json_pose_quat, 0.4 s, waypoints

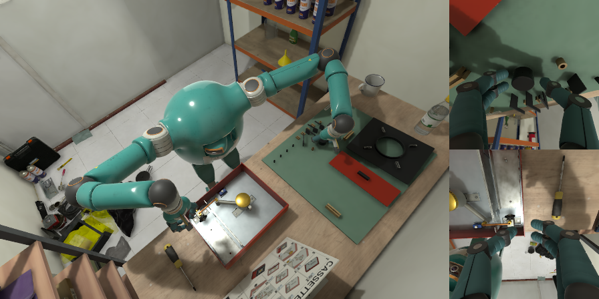R 408 -276 198, 0 -1 -100, 18 -98 1, 22, tips 0 -20 146, 12 19 147, -12 19 146. L 360 422 31, -32 15 -94, -44 -90 0, 52, tips 0 35 146, 12 -34 146, -12 -34 147. Base. Camera 727 -192 972, -52 18 -83, 51 85 -13
{"right": {"position": [0.408, -0.276, 0.198], "rotation": [0.006, 0.996, 0.092, 0.001], "gripper": 0.022, "thumb": [0.000, -0.020, 0.146], "index": [0.012, 0.019, 0.147], "middle": [-0.012, 0.019, 0.146]}, "left": {"position": [0.360, 0.422, 0.031], "rotation": [0.039, -0.959, 0.222, 0.174], "gripper": 0.052, "thumb": [0.000, 0.035, 0.146], "index": [0.012, -0.034, 0.146], "middle": [-0.012, -0.034, 0.147]}, "base": [0.000, 0.000, 0.000]}

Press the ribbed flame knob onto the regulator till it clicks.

{"right": {"position": [0.409, -0.276, 0.198], "rotation": [0.005, 0.996, 0.090, 0.000], "thumb": [0.000, -0.021, 0.146], "middle": [-0.012, 0.019, 0.147]}, "left": {"rotation": [0.037, -0.958, 0.228, 0.169], "gripper": 0.041, "thumb": [0.000, 0.030, 0.146], "index": [0.012, -0.029, 0.146], "middle": [-0.012, -0.029, 0.147]}}
